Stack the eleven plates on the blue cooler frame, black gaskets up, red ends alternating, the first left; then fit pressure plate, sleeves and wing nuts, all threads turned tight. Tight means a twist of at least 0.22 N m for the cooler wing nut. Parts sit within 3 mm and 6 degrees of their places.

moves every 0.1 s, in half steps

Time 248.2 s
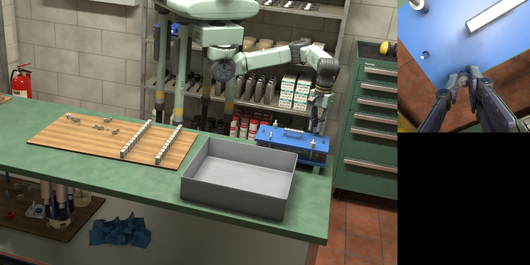C524 R629674678500600500431500572015e622622767

R503506499
R502504496
R499502497
R498506499
R499510502
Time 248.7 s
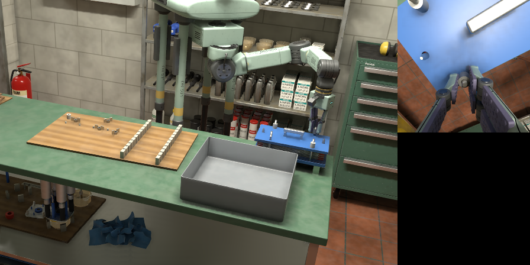C524 R629675677500600500431499572015e622623767

R499514502500500500515
R500510500
R500506500
hold
hold
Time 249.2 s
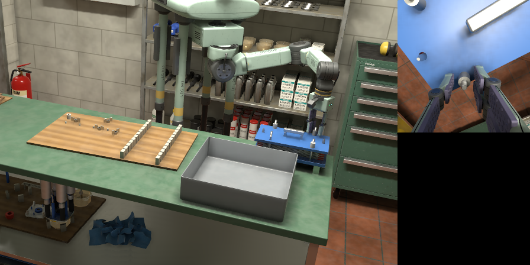C524 R629677678500600500431499572031e622624767

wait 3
R500496500
R500478500
R500456500
R500444500
R500446500
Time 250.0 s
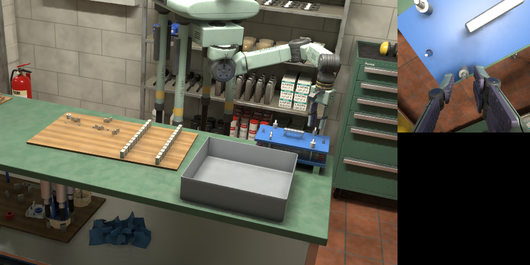C524 R629668678500600500431500572031e621620767

R501466498
hold
R500500500
hold
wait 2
R478500502500504500500
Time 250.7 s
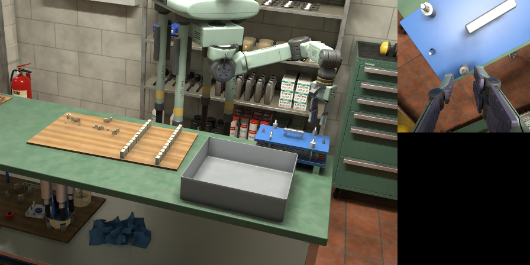C524 R629665678500600500431499572031e621618766

R453500507500510500500
R417500512501518498500
R386502514500524500500
R363502507500530500500
R357502492500532500500
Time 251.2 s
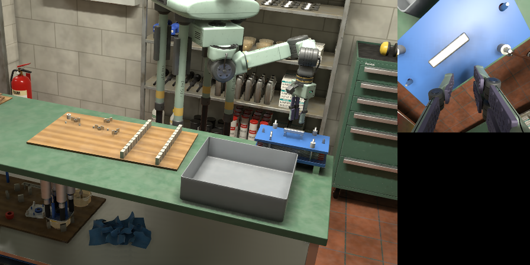C524 R606666680501600500444500583031e620617768

R364500466500532500500
R364500446501532503500
R367502439501532503500
R363502443501530503500
R357502454499526502500
